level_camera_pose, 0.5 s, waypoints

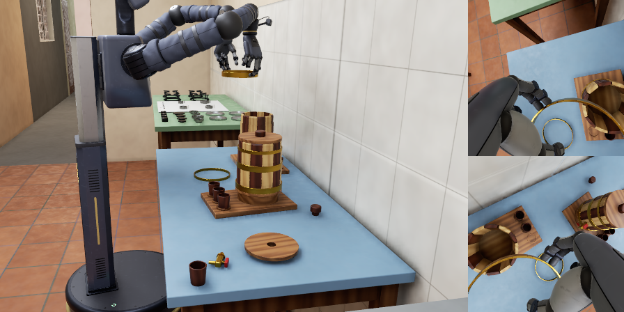R 62 122 1784, -32 83 45, 48 55 -68, 56, tips 15 11 124, 24 82 126, 6 82 125, -10 40 66, -21 39 60. L -6 121 1877, 33 84 -44, 50 -55 -67, 56, tips 15 -11 124, 24 -82 125, 6 -82 125, -10 -40 66, -21 -39 60. Base. Camera 559, 0 27 96, 100 -2 0
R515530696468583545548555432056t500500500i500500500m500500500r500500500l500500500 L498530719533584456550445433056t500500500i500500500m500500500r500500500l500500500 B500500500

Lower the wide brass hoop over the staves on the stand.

R521546700475583550535556425041i499496499m500485496l500500499 L510546723524582449537443427041i499508499m500512497
